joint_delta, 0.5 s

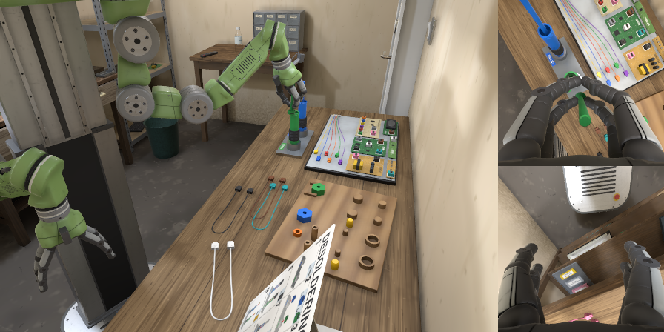R joints -15 -54 56 112 118 150 48, 272 -145 842, 0 0 -100, 9 100 0, 126, tips 18 -74 147, 18 74 147, -18 74 147, -18 -74 147. L joints 65 -12 77 66 119 138 -127, 251 654 1012, 3 42 -91, 100 -9 0, 0, tips 19 7 146, 18 -7 146, -18 -10 146, -18 11 146. Torso joints 683. Base. Camera 959 -232 1427, -63 58 -51, 69 72 -3

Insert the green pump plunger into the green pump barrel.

R499500500500500500501500 L525531476490532481500500t500499499i500503499m500505498r500495499 B500500500
